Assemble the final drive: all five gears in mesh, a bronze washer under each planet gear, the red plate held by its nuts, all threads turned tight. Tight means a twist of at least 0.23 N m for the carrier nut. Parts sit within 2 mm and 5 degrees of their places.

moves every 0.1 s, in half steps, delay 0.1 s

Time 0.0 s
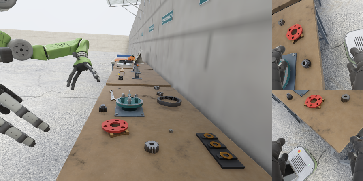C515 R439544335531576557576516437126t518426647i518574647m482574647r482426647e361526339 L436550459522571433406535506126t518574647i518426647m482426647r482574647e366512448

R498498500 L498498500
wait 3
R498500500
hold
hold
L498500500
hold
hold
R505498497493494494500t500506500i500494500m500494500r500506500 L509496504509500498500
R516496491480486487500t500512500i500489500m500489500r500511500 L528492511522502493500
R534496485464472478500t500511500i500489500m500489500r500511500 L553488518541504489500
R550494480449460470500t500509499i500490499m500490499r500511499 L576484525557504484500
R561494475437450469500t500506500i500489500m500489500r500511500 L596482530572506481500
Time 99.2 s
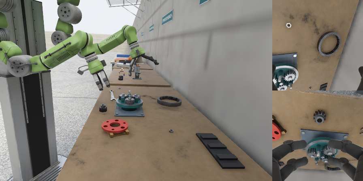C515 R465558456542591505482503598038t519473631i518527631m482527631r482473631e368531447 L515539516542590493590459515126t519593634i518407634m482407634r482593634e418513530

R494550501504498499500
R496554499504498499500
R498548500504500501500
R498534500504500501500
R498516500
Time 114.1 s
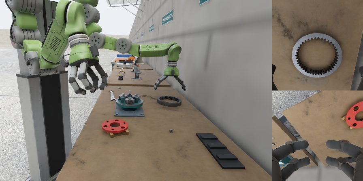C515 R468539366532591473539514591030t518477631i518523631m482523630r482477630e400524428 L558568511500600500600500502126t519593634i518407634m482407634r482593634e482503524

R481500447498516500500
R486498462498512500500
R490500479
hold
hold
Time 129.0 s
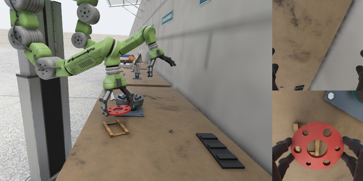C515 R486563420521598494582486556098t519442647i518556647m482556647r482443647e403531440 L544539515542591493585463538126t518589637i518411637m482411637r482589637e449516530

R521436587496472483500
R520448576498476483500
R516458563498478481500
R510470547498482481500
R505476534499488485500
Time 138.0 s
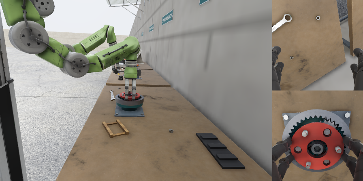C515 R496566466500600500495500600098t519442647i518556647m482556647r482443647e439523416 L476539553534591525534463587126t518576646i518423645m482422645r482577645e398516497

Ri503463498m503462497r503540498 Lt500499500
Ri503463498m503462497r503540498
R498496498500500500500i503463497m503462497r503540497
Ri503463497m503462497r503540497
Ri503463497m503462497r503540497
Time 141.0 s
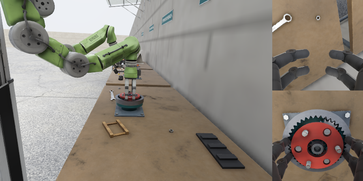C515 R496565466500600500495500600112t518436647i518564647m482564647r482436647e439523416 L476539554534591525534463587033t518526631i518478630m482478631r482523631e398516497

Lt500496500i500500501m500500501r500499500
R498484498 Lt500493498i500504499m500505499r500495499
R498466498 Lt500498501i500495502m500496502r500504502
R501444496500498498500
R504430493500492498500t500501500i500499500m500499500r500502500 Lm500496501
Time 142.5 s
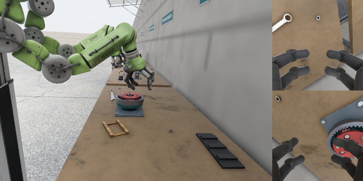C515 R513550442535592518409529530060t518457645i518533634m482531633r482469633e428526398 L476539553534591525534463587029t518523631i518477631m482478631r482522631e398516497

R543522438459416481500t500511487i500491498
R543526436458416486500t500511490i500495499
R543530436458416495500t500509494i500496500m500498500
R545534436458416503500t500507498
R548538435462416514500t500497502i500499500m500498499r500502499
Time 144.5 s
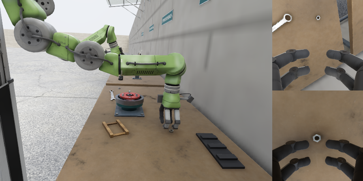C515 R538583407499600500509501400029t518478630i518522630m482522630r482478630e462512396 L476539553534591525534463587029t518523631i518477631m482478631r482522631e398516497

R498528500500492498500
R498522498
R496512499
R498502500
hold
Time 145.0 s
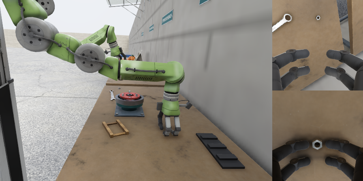C515 R538588407500600501514501401028t518478630i518522630m482522630r482478630e462513396 L476539553534591525534463587029t518523631i518477631m482478631r482522631e398516497

Rt500503500i500498500m500498500r500502500
Rt500506500i500495500m500495500r500505500
hold
Ri500495500m500496500r500505500
Rt500502500i500496500m500496500r500505500
Ri500496500m500496500
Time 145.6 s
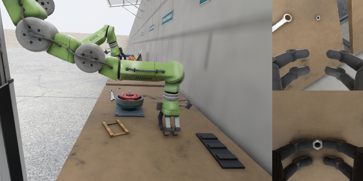C515 R538588407500600501514501401017t518484630i518517630m482517630r482483630e462513396 L476539553534591525534463587029t518523631i518477631m482478631r482522631e398516497

Rt500502501i500496501m500496501r500504501
Rt500498500i500500501m500496500r500504500
Ri500501500m500496500r500505500
Rm500495500r500505500e510480500
Rm500495500r500505500e510480500
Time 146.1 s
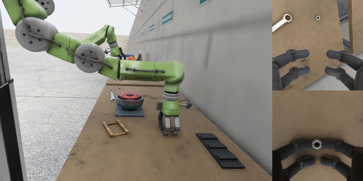C515 R538588407500600501514501401017t518482630i518515630m482511630r482490630e462513396 L476539553534591525534463587029t518523631i518477631m482478631r482522631e398516497

Rm500496500r500505500e506484501 Le502502500
Rm500496500r500504500
R498500500500500500500t500503500i500498500m500499500r500501500
Rt500506499i500494498m500496498r500504498
Rt500506498i500493497m500494496r500506496
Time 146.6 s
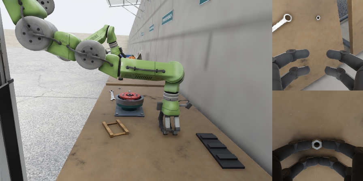C515 R538588407500600500514500401015t518484630i518515630m482507630r482494630e462511396 L476539553534591525534463587029t518523631i518477631m482478631r482522631e398516497

Rm500494497
Rt500505498i500493497m500494497r500506497
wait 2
R498486498
R498472498
R498462500
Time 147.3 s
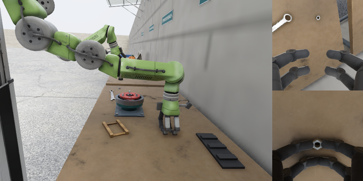C515 R538587406500600500514500401012t518486630i518514630m482506630r482495630e462510396 L477539553534591525534463587029t518523631i518477631m482478631r482522631e398516497

R496462501
R495464503500498498500
R492466508501496494500
R484466517503494486500
R473462527505490479500
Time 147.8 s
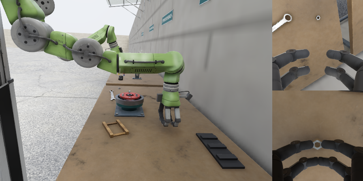C515 R537578408504600501516501401012t518486630i518514630m482506630r482495630e456511396 L477539553534591525534463587029t518523631i518477631m482478631r482522631e398516497

R457454544508484465500
R444448559510478457500
R435446569507474459500
R436450574506474466500
R440458577502472480500
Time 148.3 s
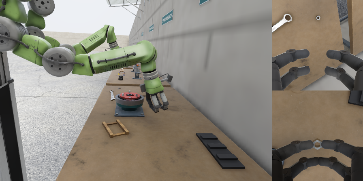C515 R525565422534593511533498406012t518486630i518514630m482506630r482495630e428519394 L476539553534591525534463587029t518523631i518477631m482478631r482522631e398516497

R441466579499472494500
R441472581492472508500
R438476582487472522500
R440482583480472534500
R443490579476474544500
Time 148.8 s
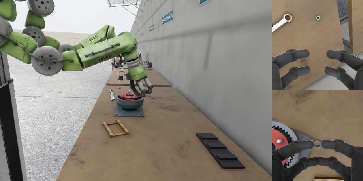C515 R509557443528595513556495417012t518486630i518514630m482506630r482495630e428514400 L477539553534591525534463587029t518523631i518477631m482478631r482522631e399516497

R454500566479480540500
R467510546485484531500
R481518522492488519500
R490522506
R497514497500496500500
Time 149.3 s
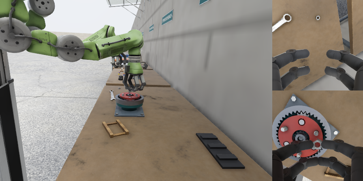C515 R500560456500600500569500427012t518486630i518514630m482506630r482495630e438507410 L477539554534591525534464587029t518523631i518477631m482478631r482522631e398516497

R499504496
R498500498502500500500
hold
hold
hold
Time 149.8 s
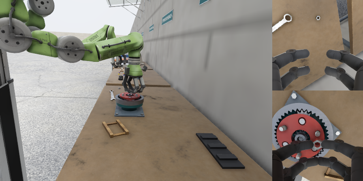C515 R499561456500600501569501428012t518486630i518514630m482506630r482495630e438508410 L476539553534591525534463587029t518523631i518477631m482478631r482522631e398516497

R502500500500496500500
R506502501500494500500
R505504503500492500500
R507504504500492498500
R505506503500492498500
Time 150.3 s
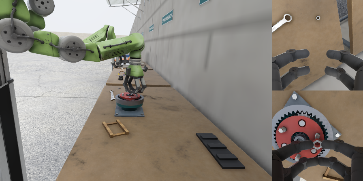C515 R501562457500600501573501431012t518486630i518514630m482506630r482495630e439507411 L476539553534591525534463587029t518523631i518477631m482478631r482522631e398516497

R505506503500494500500
R503506503500496500500
R502506500
R498510498500498500500
R498510498
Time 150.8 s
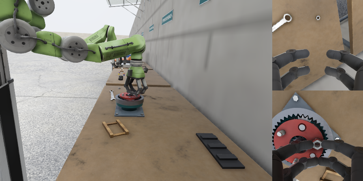C515 R502564458500600500575500434012t518486630i518514630m482506630r482495630e440508412 L476539554534591525534463587029t518523631i518477631m482478631r482522631e398516497

R498510498
R498508498
hold
hold
R495502505500548500500t500505497i500492497m500493496r500507496
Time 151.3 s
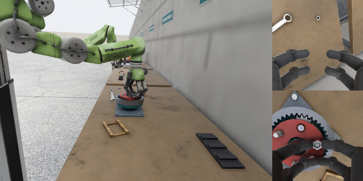C515 R502566458500600500576500435012t518486630i518514630m482506630r482495630e440509412 L476539553534591525534463587029t518523631i518477631m482478631r482522631e398516497

R491500510500596502500t500508496i500488495m500489494r500511494
R493500515499616504500t500508496i500487494m500488493r500511493
R496500516499618504500t500509496r500512493
R500500516499618504500
R503500515499618504500
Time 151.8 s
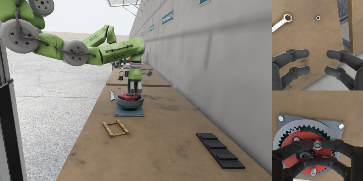C515 R501566461498600501488500401011t518487630i518514630m482506630r482495630e441512414 L476539553534591525534463587029t518523631i518477631m482478631r482522631e398516497

R507500514501618504500
R509500512503618503500
R512500511503618503500
R515500507503616503500
R516500504504616501500
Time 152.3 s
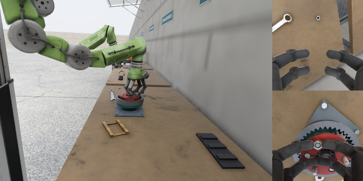C515 R503566465498600505412500453011t518487630i518514630m482506630r482495630e444516416 L476539553534591525534463587029t518523631i518477631m482478631r482522631e398516497

R518500500504618499500
R517500498506618499500
R516500493506618499500
R515500489504616499500
R513500487502616498500
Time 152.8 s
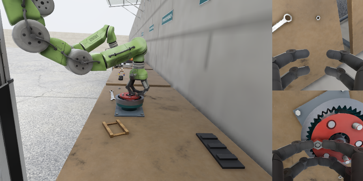C515 R508566465505600508417500555011t518487630i518514630m482506630r482495630e444521415 L476539553534591525534463587029t518523631i518477631m482478631r482522631e398516497

R511500486500618498500
R508500483500618498500
R504500482500618498500
R500500482500618498500
R498500483500618500500
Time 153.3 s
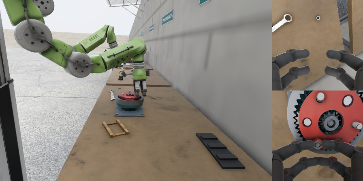C515 R510566460511599499508500600011t518487630i518514630m482506630r482495630e444523416 L476539553534591525534463587029t518523631i518477631m482478631r482522631e398516497

R493500484500618500500
R491500486500618500500
R489500487500618500500t500506497i500490495m500491495r500509495
R486500491500618500500t500502499i500496498m500497498r500503498
R485500493498610500500t500499500i500501500m500501500r500499500
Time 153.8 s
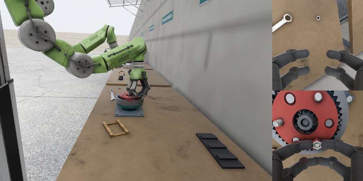C515 R507566457504599491591500541012t518486630i518513630m482506630r482495630e445523417 L476539553534591525534463587029t518523631i518477631m482478631r482522631e398516497

R491500496498570500500i500502500
R497500497500526500500t500499500i500502500m500502500r500498500
R498498498t500499500i500503500m500502500r500498500
R498498498500500500500t500495500i500506500m500507500r500493500
Rt500492501i500507500m500511500r500487500
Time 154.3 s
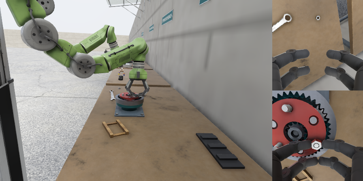C515 R505566456500599489600500500018t518482631i518516630m482509630r482492631e446523417 L476539554534591525534463587029t518523631i518477631m482478631r482522631e398516497

Rt500494500i500504500m500510500
Rt500500499i500501500
R498498498500496500500t500503499
R504498499500458500500
R510496500500416500500
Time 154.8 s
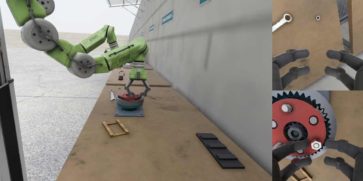C515 R506566456501599489600500504026t518479630i518521630m482520630r482480631e446523417 L476539554534591525534463587029t518523631i518477631m482478631r482522631e398516497

R514496503500392500500
R513498507500388500500
R510498510500386500500
R508498512500388500500
R505498513500388500500
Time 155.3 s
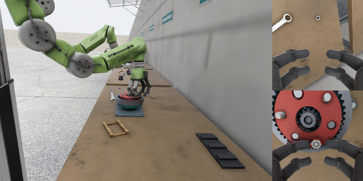C515 R509566459509599494552500585026t518479630i518521630m482520630r482480631e444523416 L476539553534591525534463587029t518523631i518477631m482478631r482522631e398516497

R503498513500388500500
R497498514500386500500
R495498515500386500500
R491498512500388502500
R490500510500388502500
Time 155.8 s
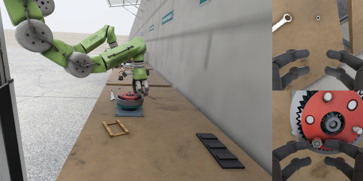C515 R509566464509599505444501583026t518479630i518521630m482520630r482480631e444522415 L476539553534591525534463587029t518523631i518477631m482478631r482522631e398516497

R486498509500388500500
R484498507502386500500
R483498502502386500500
R482498500500388500500
R480498498500388500500
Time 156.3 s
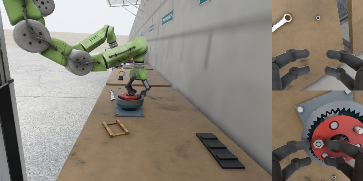C515 R506566466500599510400500505026t518479630i518521630m482520630r482480631e444519415 L476539553534591525534463587029t518523631i518477631m482478631r482522631e398516497

R481498494500386500500
R484498488500386500500
R487498487500386500500
R489498485500386500500
R489498483500388500500
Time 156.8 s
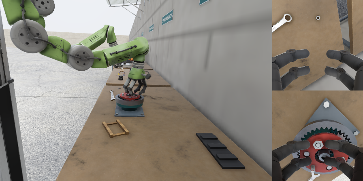C515 R501565464491599505445500417026t518479630i518521630m482520630r482480631e445514415 L476539553534591525534463587029t518523631i518477631m482478631r482522631e398516497

R494500480500388500500
R498500481500386500500t500503500i500498500m500498500r500502500
R502500482500386500500t500506500i500495500m500495500r500505500
R504500482500390500500
R503500486500428500500i500495500m500495500r500505500
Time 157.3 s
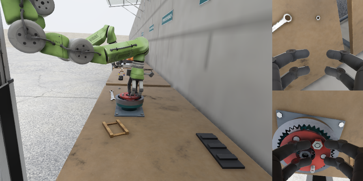C515 R501566459491599495543500410019t518483630i518518630m482517631r482482631e445508416 L476539553534591525534463587029t518523631i518477631m482478631r482522631e398516497

R501498494500472500500t500498500i500495500m500495500r500505500
Rt500498500i500499500m500499500r500501500
R498498498500500500500t500502499i500496498m500497498r500504498
Rt500506497i500492495m500493495r500507495
R498500500500506500500t500508496i500489494m500490494r500510494
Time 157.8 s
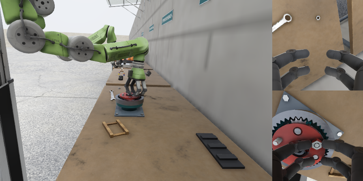C515 R502566458492599493562500422014t518484630i518514630m482512630r482488630e445507416 L476539553534591525534463587029t518523631i518477631m482478631r482522631e398516497

R497498505500542500500t500506496i500490494
R493498511500586500500t500508497i500488495m500493498r500507498
R495498515500610498500i500487494
R496498516500616498500
R500498516500616500500i500487494
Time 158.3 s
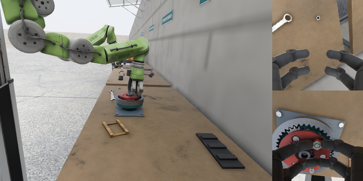C515 R501566461490600500494499400012t518486630i518514630m482506627r482494628e445511415 L476539553534591525534463587029t518523631i518477631m482478631r482522631e398516497

R505498515502614500500i500489495m500496498r500504498
R509498514500614500500t500505497i500490495m500497498r500503498
R511500513500614500500t500504498i500491496m500499499r500501499
R514500509500614498500t500503498i500492496m500499500r500501500
R515500507500616498500t500502499i500493497m500500501r500499501
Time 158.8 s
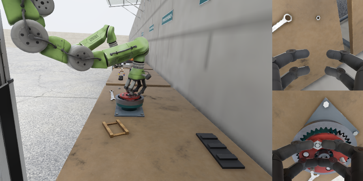C515 R503566465494599508416499446012t518486630i518515631m482506628r482493628e445518415 L476539553534591525534463587029t518523631i518477631m482478631r482522631e398516497

R518500504500616498500
R518498500500614500500
R517498496500614500500m500500499
R516500493500614498500
R515500489500614498500
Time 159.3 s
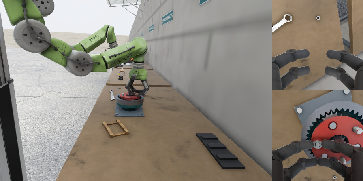C515 R507566465504600509411500546013t518486630i518515631m482507628r482492629e444522415 L476539553534591525534463587029t518523631i518477631m482478631r482522631e398516497

R513498487500616500500i500492496r500501499
R510498484500616500500t500504498i500491495m500498499r500502498
R506500481500614498500i500490495r500503498
R502498480500614498500t500505497m500497498
R501498480498614500500
